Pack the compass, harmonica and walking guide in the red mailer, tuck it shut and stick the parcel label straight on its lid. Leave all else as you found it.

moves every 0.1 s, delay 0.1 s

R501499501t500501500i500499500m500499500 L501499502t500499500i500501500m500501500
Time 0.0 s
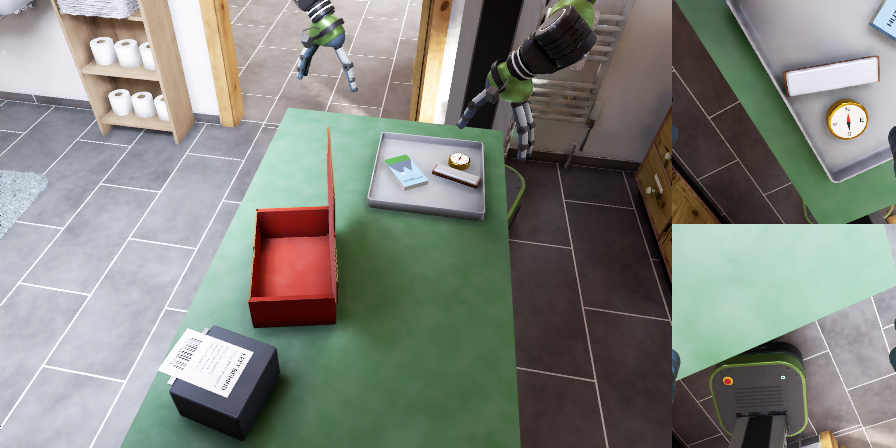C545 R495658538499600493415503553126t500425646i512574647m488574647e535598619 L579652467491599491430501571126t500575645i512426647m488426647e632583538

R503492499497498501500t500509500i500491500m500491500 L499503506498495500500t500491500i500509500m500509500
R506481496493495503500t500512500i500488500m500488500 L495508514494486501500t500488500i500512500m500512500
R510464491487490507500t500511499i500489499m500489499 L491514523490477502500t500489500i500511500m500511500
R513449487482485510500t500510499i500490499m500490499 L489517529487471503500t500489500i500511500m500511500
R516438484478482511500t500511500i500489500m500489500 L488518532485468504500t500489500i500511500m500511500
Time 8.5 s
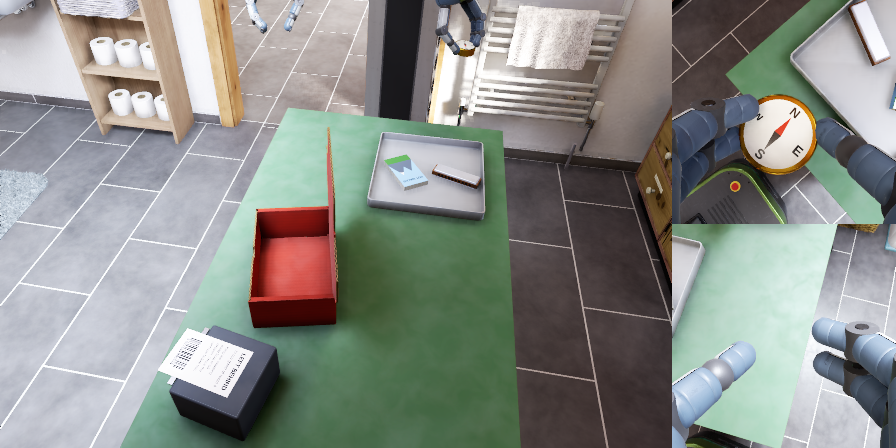C545 R467614515505579439401495485034t500474645i512525647m488525647e478603622 L570629525530588463416505446037t500527645i512477646m488469647e599613628

B516431534
Lt500487496 B516430535
B516429536
B517428536
B517427537
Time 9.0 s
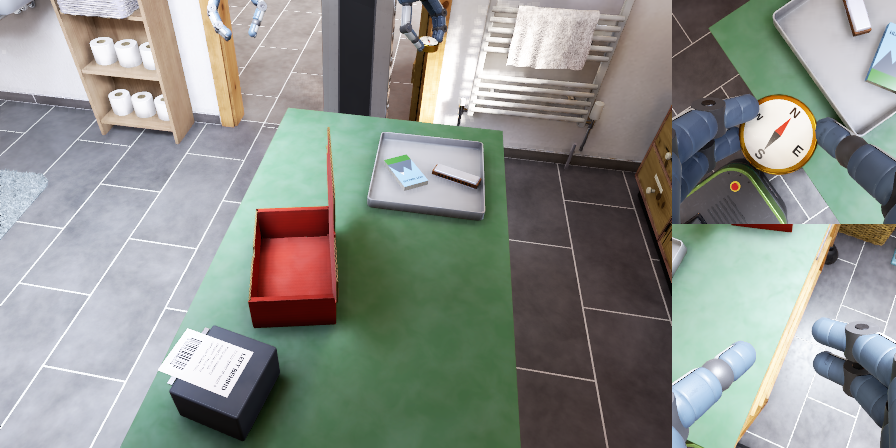C545 R449614507513579440404495473034t500474645i512525647m488525647e447603614 L550629530534588467424505435036t500526645i512477646m488469647e567613636

B517426537
B517426537
B517426537
B517426537
B517426537
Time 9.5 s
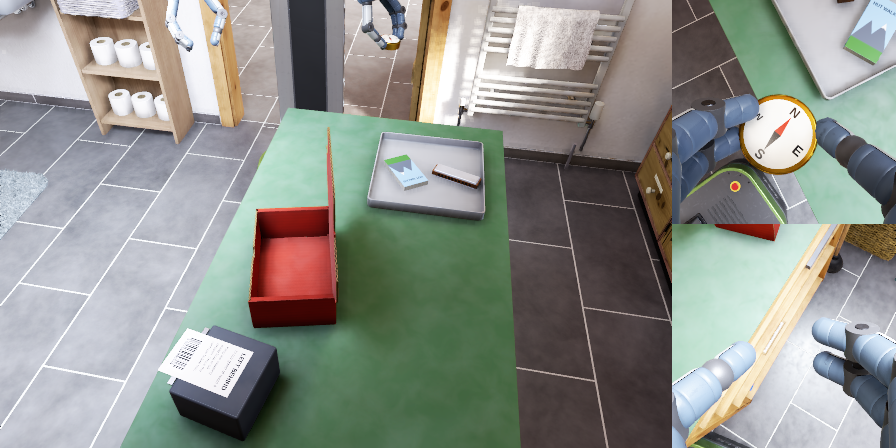C545 R431614496521579442409495460034t500474645i512525647m488525647e415603602 L528629532539588472433505426036t500526645i512477646m488469647e531613640

B517427537
B517428536
B517428536
B516430535
B516431535
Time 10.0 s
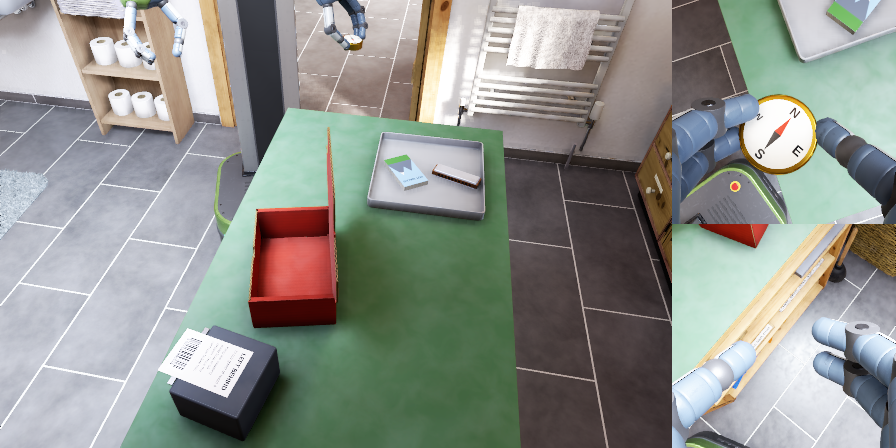C545 R415614483528579445415495448034t500474645i512525647m488525647e385603586 L507629531542588477444505417036t500526645i512477646m488469647e495613638

B515433533
B515435533
B514437532
B514439531
B513441529
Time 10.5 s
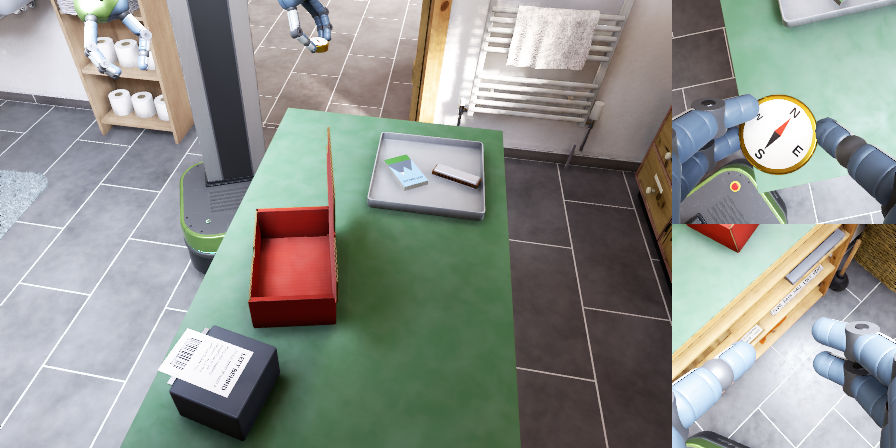C545 R403614469535579449422495438034t500474645i512525647m488525647e361603567 L488629528544588482454505411036t500526645i512477646m488469647e463613633

B513444528
B512447526
B511450525
B510453523
Lt500488497 B509457522
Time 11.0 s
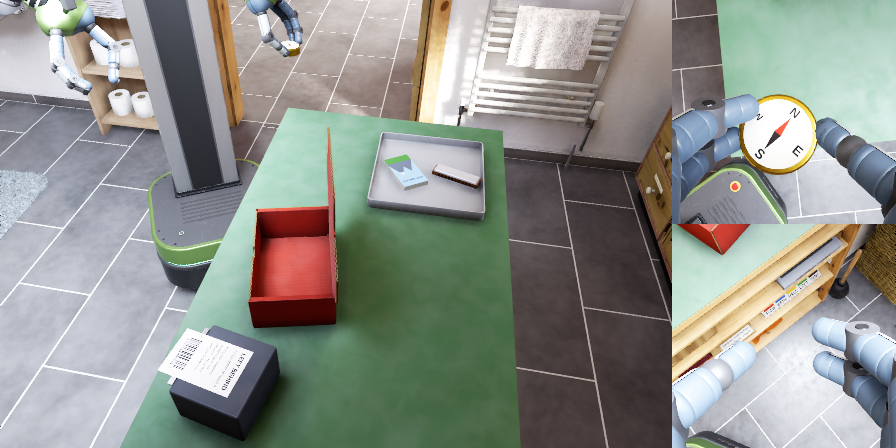C545 R394614457540579453428495431034t500474645i512525647m488525647e342603550 L473629524546588487463506407036t500526645i512477646m488469647e437613626

B509460520
B508463519
B507466517
B506471515
B505475512
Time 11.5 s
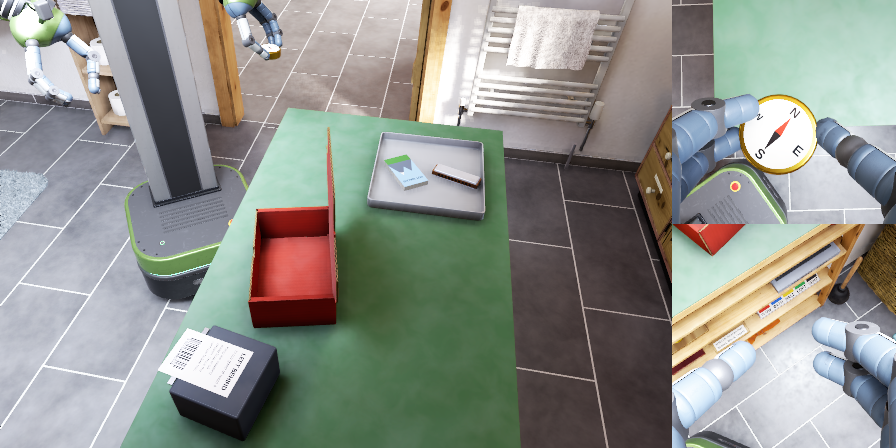C545 R388614448543579456433495426034t500474645i512525647m488525647e329603537 L462629520547588490469506405036t500527645i512477646m488469647e419613619

B505478511
B504482509
B503486507
B502491504
B501494503
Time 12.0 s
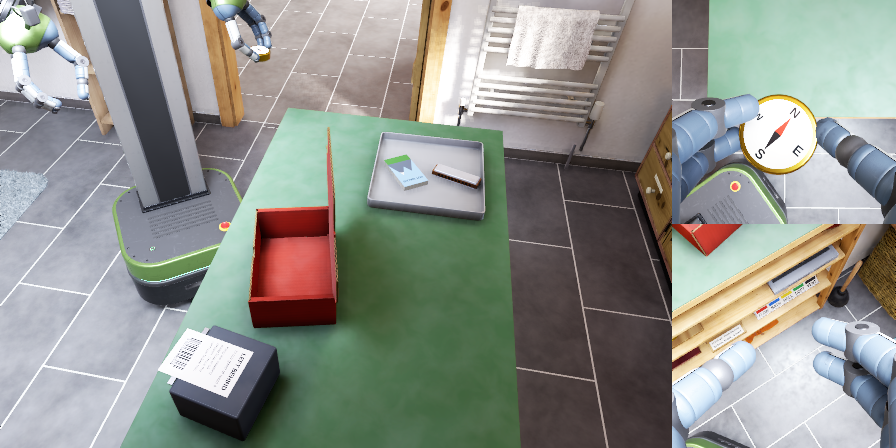C545 R386614443544579457435495424034t500474645i512525647m488525647e323603529 L457629518547588492473506404036t500527645i512477646m488469647e410613615

B501497502
B504497502
B511494503
B518489505
B525484507
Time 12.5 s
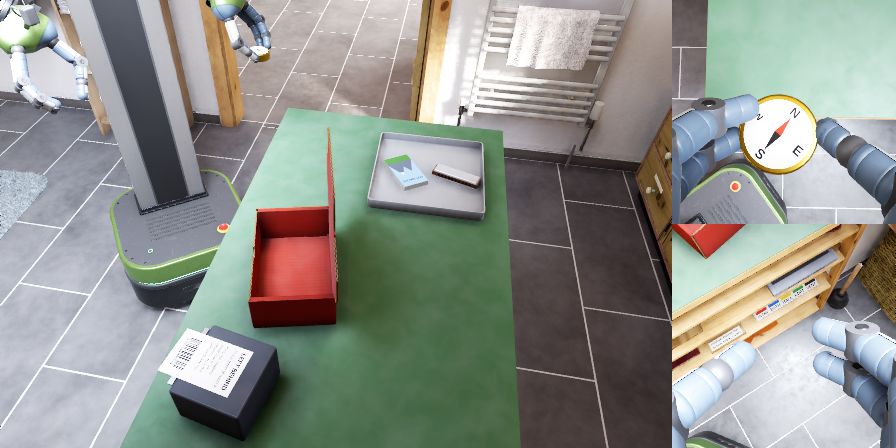C545 R387613441545579457436494423034t500474645i512525647m488525647e323603526 L458629517547588492474505404036t500527645i512477646m488469647e408613613

B531481509
B537477511
B542474512
B546471513
B550469515
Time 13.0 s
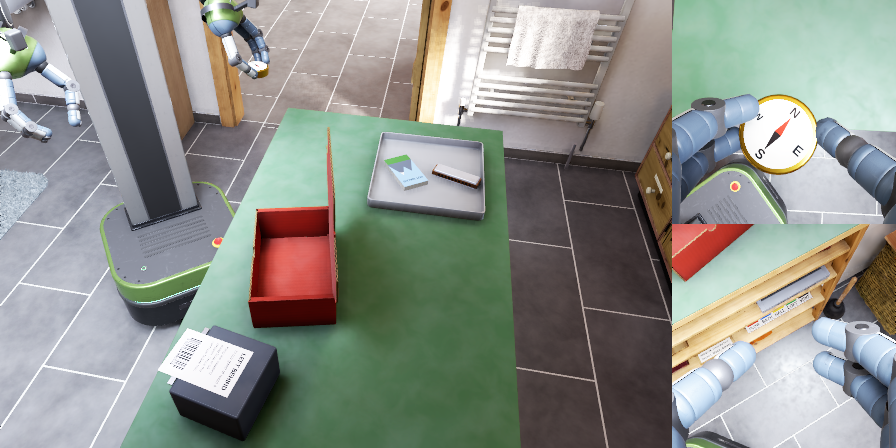C545 R390614420546579459439495421034t500474645i512525647m488525647e323603505 L458629498547588494477505403036t500527645i512477646m488469647e406613594

B554467516
B557466517
B559465517
B560464517
B560463517
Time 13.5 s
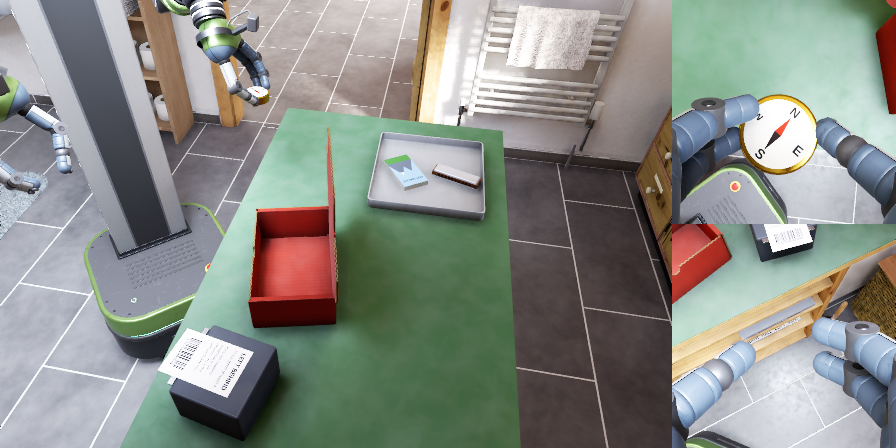C545 R398614389549579462444495417034t500474645i512525647m488525647e326603471 L461629471548588497483505402036t500527645i512477646m488469647e403613565

B560463518
B559464518
B557465517
B554466515
B551468515
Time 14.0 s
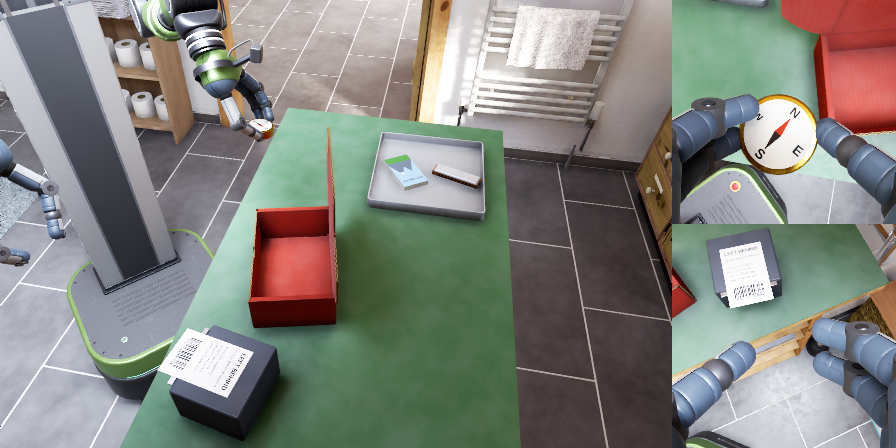C545 R408614356551579465449495414034t500474645i512525647m488525647e331603434 L466629442548588500489506401036t500527645i512477646m488469647e402613532

B548471514
B543474513
B537477511
B531481509
B526485507
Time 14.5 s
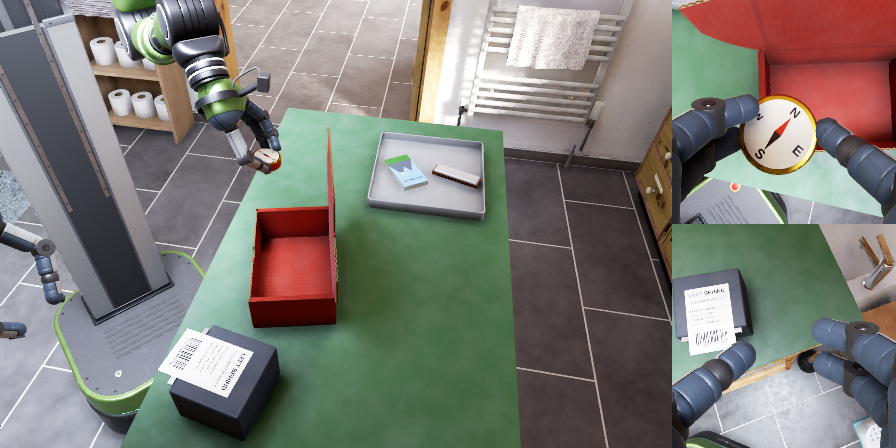C545 R417614332552579468453495412034t500474645i512525647m488525647e337603405 L471629421548588502494506400036t500527645i512477646m488469647e403613507

B519488506
B512492504
Lt500489498i500504499 B506496502
hold
hold
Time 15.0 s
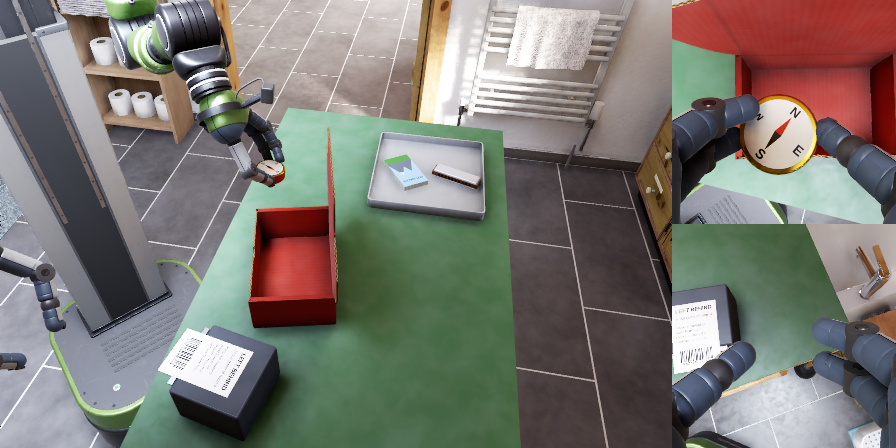C545 R420614325553579469455495411034t500474645i512525647m488525647e339603395 L473629414548588503495506400037t500527645i512477646m488469646e403613498

hold
Lt500489497i500502499m500515496
Lt500490497m500514496
Li500501500
Li500502500
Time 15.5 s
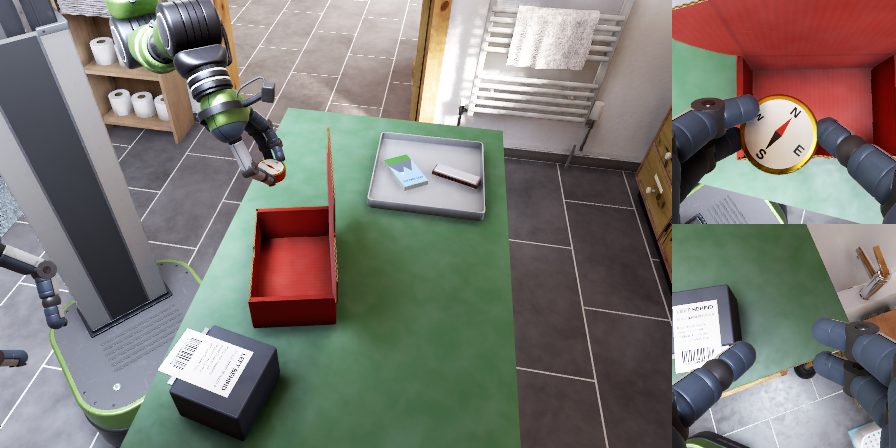C545 R420614325553579468455495411034t500474645i512525647m488525647e339603394 L473629415548588503495505400037t500527645i512477646m488469646e404613497

Lt500489497i500503500m500516496
hold
Lt500487497i500505499m500517495
hold
hold
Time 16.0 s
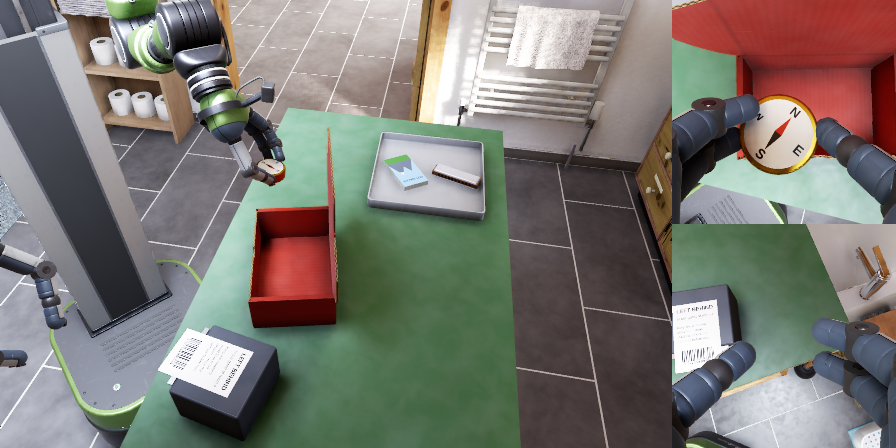C545 R420614326553579468455495411034t500474645i512525647m488525647e339603394 L473629415548588503495505400037t500527645i512477646m488469646e404613498

R499501501 L499500501t500489497i500504499m500516496
R499506501e501506499 L499505501e501506499
R499514501e501514499 L499514501i500503499e501515499
R499523501e501523499 L499524501e500523499
R500531501e500528500 L500532501m500515496e500527500
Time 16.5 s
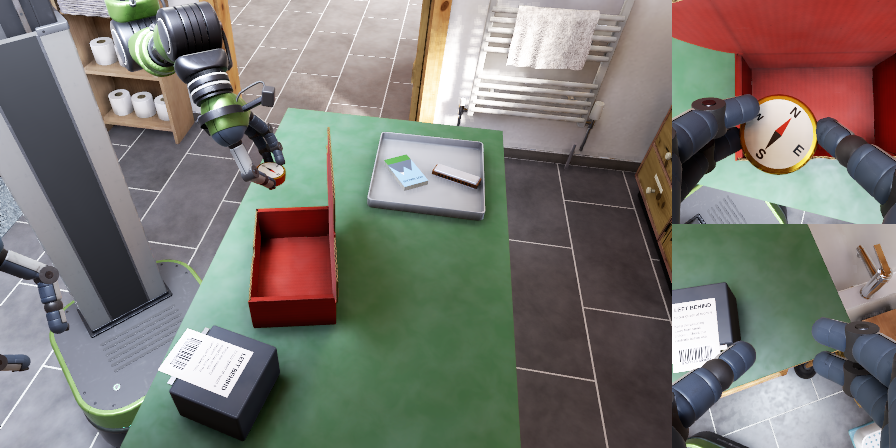C545 R420618326553579468455495411034t500474645i512525647m488525647e339607394 L473633415548588503495505400037t500527645i512477646m488469646e404617498

R500532501e500529500 L500532501e500529500
R500532501e500529501 L500532501m500516496e500529500
R499529501e500528500 L499529501e500529500
R499528501e500528499 L499527501e501528499
R499526501e501527499 L499526501e501528498
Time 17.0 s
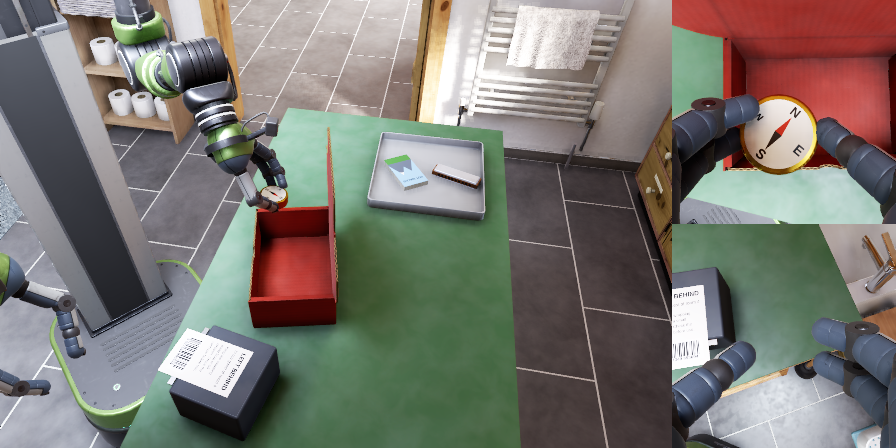C545 R420630325553579468455495411034t500474645i512525647m488525647e339616395 L473645415548588503495506400037t500527645i512477646m488469646e403626498

R499522501e502527498 L499521501e502528497
R499514501e502520497 L499514500e502522496
hold
hold
hold
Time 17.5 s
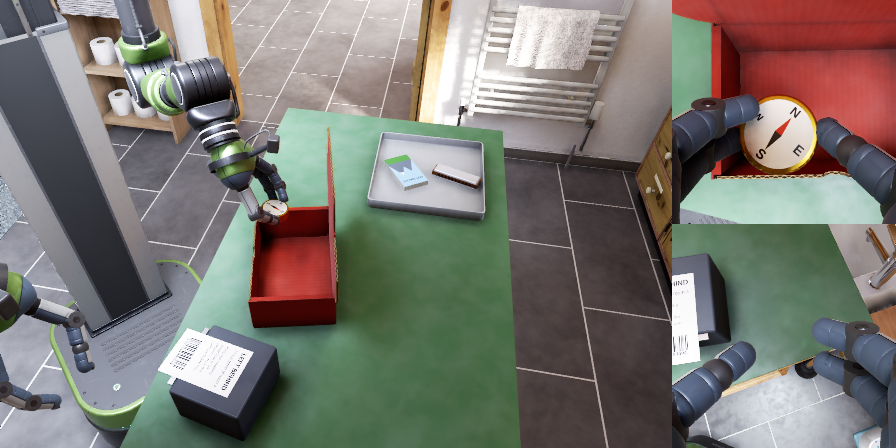C545 R420637325553579468455495411034t500474645i512525647m488525647e339626394 L473651414548588503495505400037t500527645i512477646m488469646e404636497

hold
L510505499500497500500
L520511495500493500500
L531522492500490500500
L534533491500489501500
L528544494500492501500
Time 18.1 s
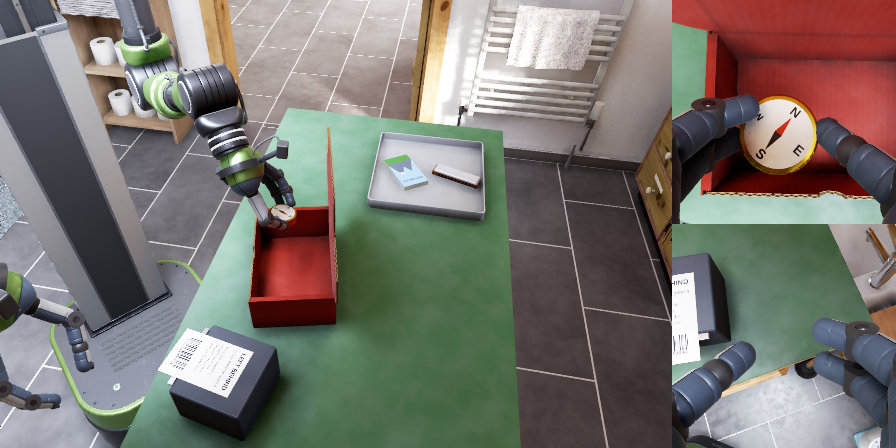C545 R420637326553579468455495411034t500474645i512525647m488525647e339626394 L478654413547588505501506400037t500527645i512477646m488469646e406636495

L518551498500495502500
L509551501
L503547502
L501536501499500501500
L500526501
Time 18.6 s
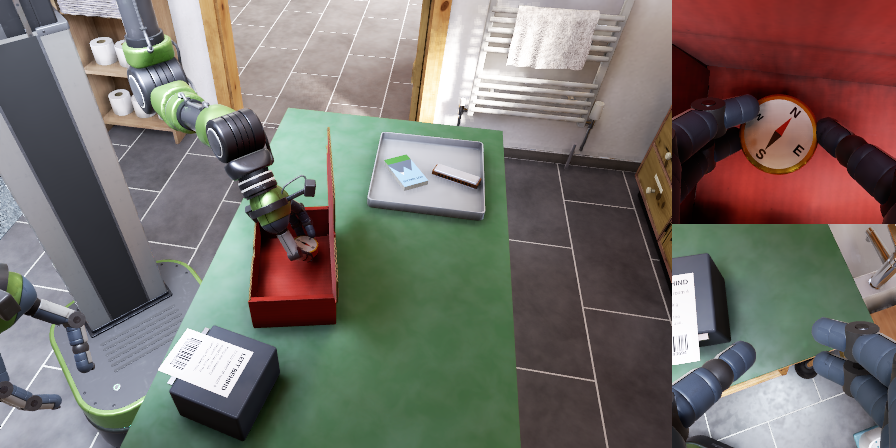C545 R420637326553579468455495411034t500474645i512525647m488525647e339626394 L486673412545589509508506401037t500527645i512477646m488469646e407635493

L500514501
L499507501t500492498i500500501m500512497
Lm500513497
Lt500489497i500502500m500515496
Lt500487496i500504500m500516496
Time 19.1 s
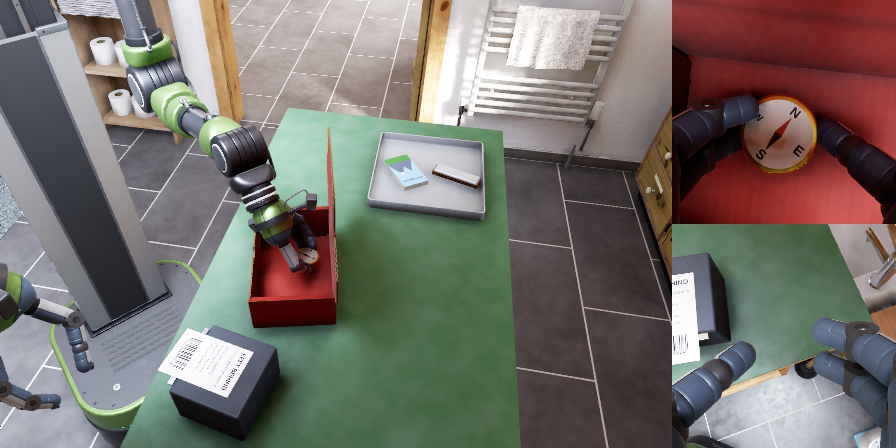C545 R420637326553579468455495411034t500474645i512525647m488525647e339626394 L486679412545589509508505400037t500527645i512477646m488469646e407635493

Lt500486496m500517496
Lt500493498i500502500m500509498
L499502501t500501500i500501500m500501500
Lt500502500i500499500m500499500
Lt500503500i500497500m500497500
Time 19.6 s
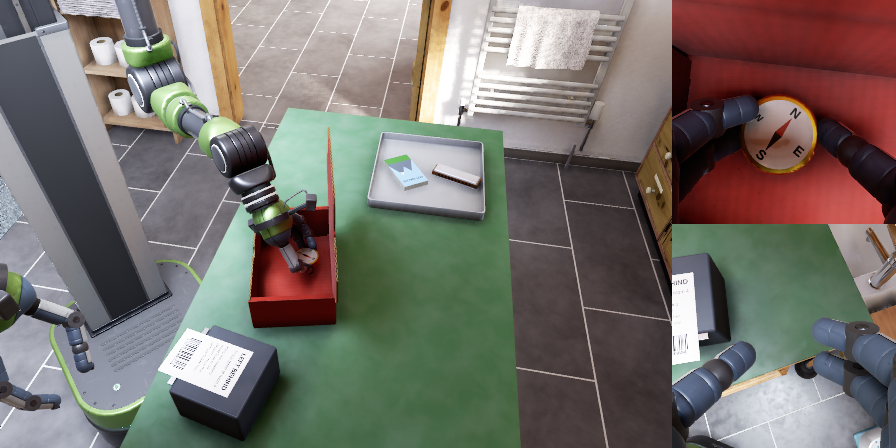C545 R420637326553579468455495411034t500474645i512525647m488525647e339626394 L486680412545589509508506401039t500528645i512477645m488468646e407636493

Lt500503500i500495501m500496500
Lt500509500i500488501m500492500
Lt500509500i500483502
Li500483502m500497500
Li500493501
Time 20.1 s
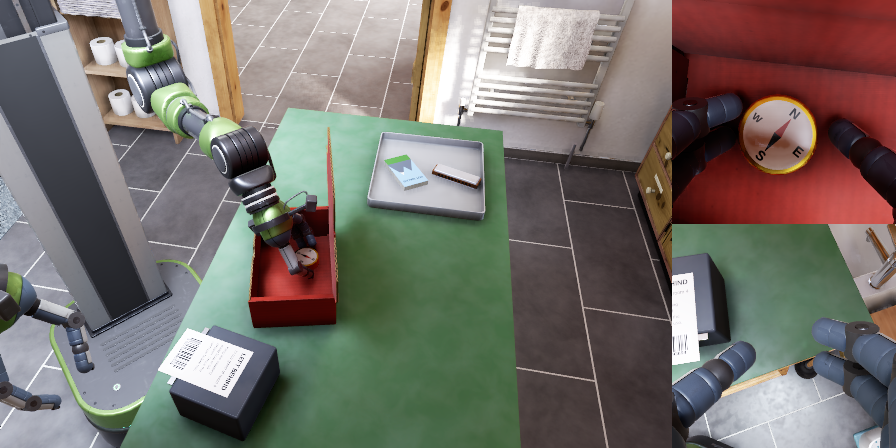C545 R420637325553579468455495411034t500474645i512525647m488525647e339626394 L486680411544589509508506400057t500538645i512464646m488462646e407636493

Li500501500
L500499502i500503500m500498501
L500498501
L499493501m500497501
L498484501500500499500
L495470499m500501500
L491454496500500498500
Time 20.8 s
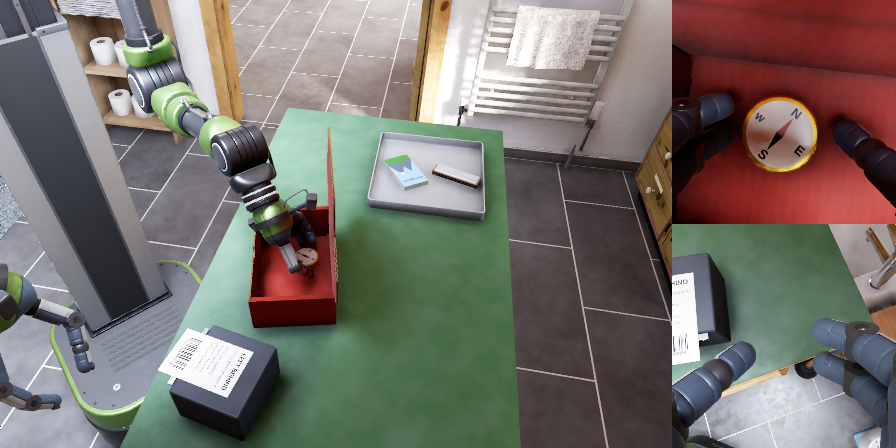C545 R420637326553579468455495411034t500474645i512525647m488525647e339626394 L485678412544589509508506401061t500539645i512462647m488460647e407636493

L488442498500502498500
L487435507500504498500
L489434521500506499500
L494436532500508500500
L500440541500509500500
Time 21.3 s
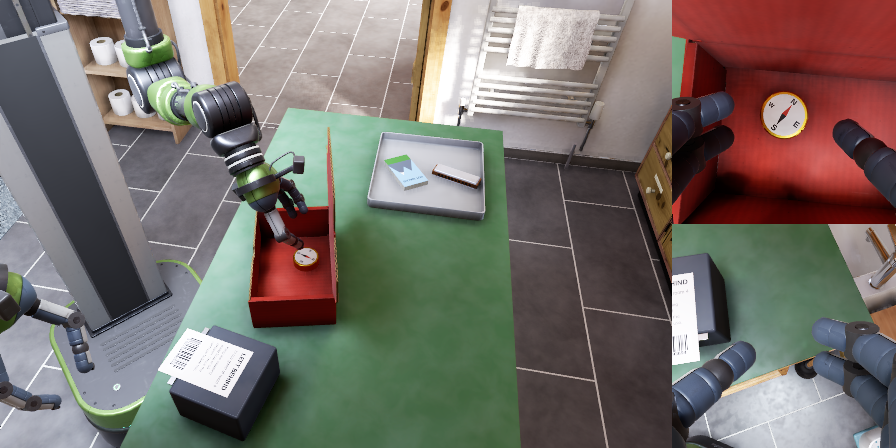C545 R420637325553579468455495411034t500474645i512525647m488525647e339626394 L482657413547588507505505400060t500539645i512462647m488461647e407636493

L506444547500509500500
L514451552500509500500
L522459556500509500500
L530469558500509500500
L537479559500509500500
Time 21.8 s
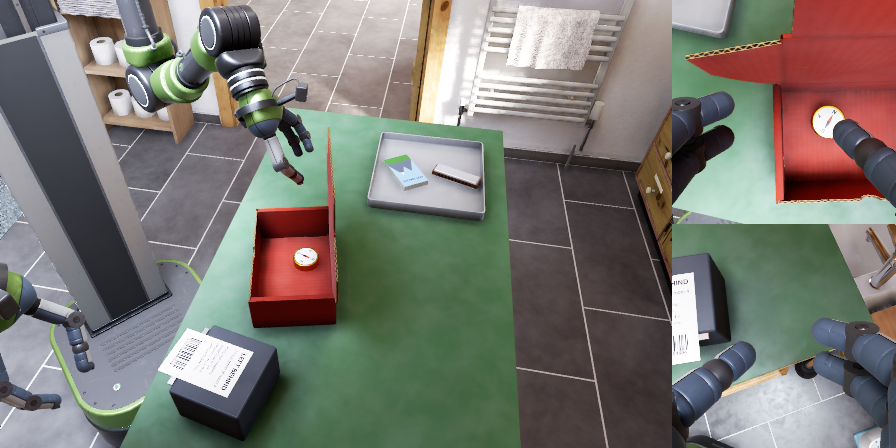C545 R420637326553579468455495411034t500474645i512525647m488525647e339626394 L485636431547588500493504400060t500539645i512462647m488462647e407636495

L544489558500509500500
L549498555500509500500
L553506550500509500500
L555513546500509500500
L557519541500508499500
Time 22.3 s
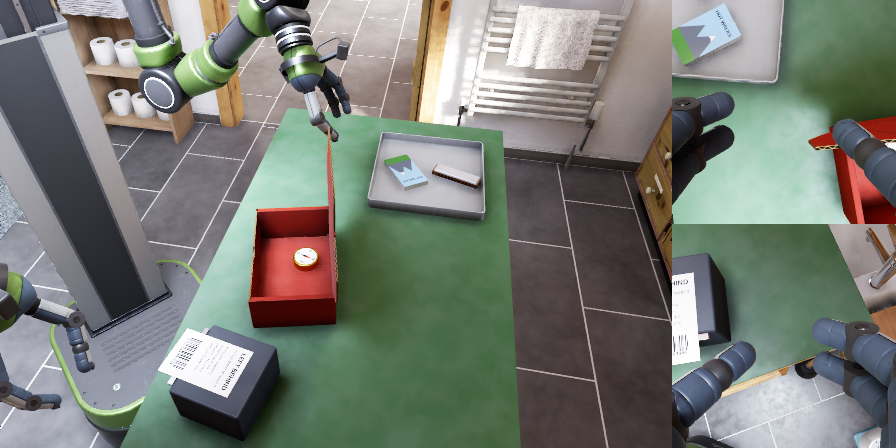C545 R420637326553579468455495411034t500474645i512525647m488525647e339626394 L502631452546588494480504402060t500539645i512462647m488462647e415635494

L559524537500508499500
L559528532500508499500
L560530528499509500500
L560533524499509500500
L560535521499509499500
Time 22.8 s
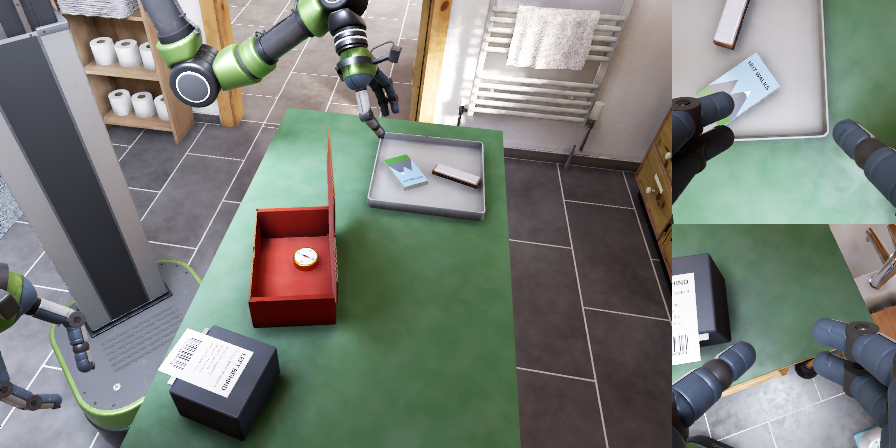C545 R420637326553579468455495411034t500474645i512525647m488525647e339626394 L526641467545588488468503405060t500539645i512462647m488462647e430632496

L559537517500508499500
L559538514500508499500
L558538511500508499500
L557538508500508499500
L551535506500507499500
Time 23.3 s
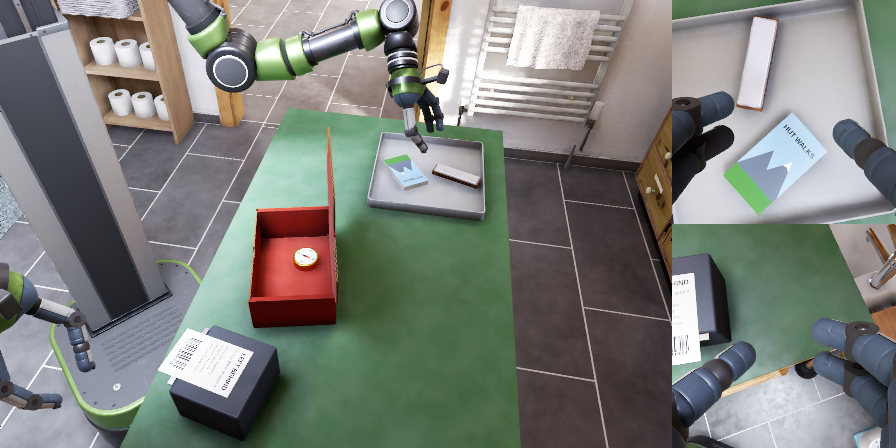C545 R421637326553579468455495411034t500474645i512525647m488525647e339626394 L550656473543588481457502410060t500539645i512462647m488462647e449624498

L541529504500506499500
L528519502
L514510500
R498499500 L505503500500501500500
hold
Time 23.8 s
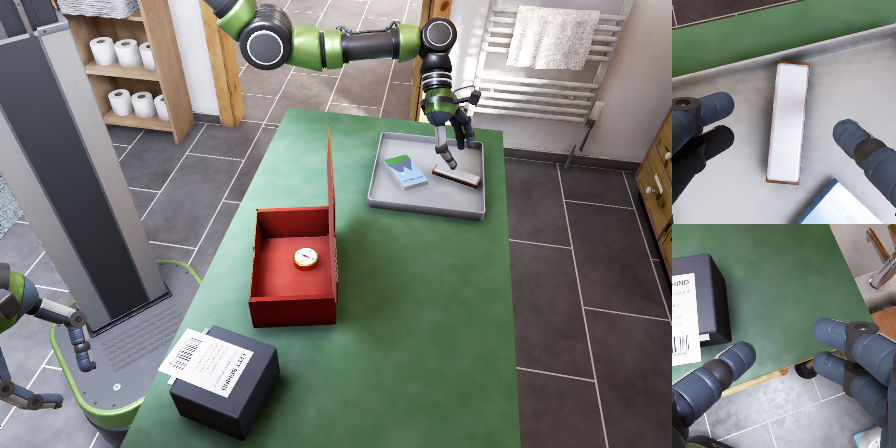C545 R421637326553579468455495411034t500474645i512525647m488525647e339626394 L566668475542588478450502413060t500539645i512462647m488462647e465613500

hold
hold
L499508497502500503500t500496501i500504500m500504500
L499518495503500506500t500495501i500505500m500510500
L500526494505500508500t500495500i500505500m500505500
